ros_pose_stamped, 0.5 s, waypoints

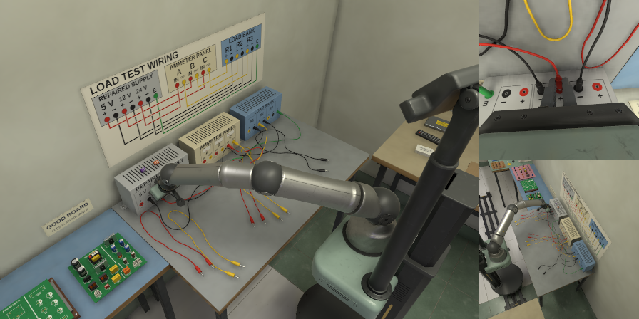R 729 356 859, 49 0 -87, 0 100 0, 10. Base. Camera -112 799 1868, 51 -54 -67, -73 -68 -1
pose: {position: {x: 0.7285, y: 0.3556, z: 0.8594}, orientation: {x: 0.001, y: 0.967, z: -0.001, w: 0.255}}
gripper: {position: 0.0103}
base: {forward: 0.0000, left: 0.0000, turn_left: 0.000}

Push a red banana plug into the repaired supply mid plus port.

pose: {position: {x: 0.7475, y: 0.3557, z: 0.8594}, orientation: {x: 0.001, y: 0.966, z: -0.001, w: 0.260}}
gripper: {position: 0.0003}
base: {forward: 0.0000, left: 0.0005, turn_left: 0.000}
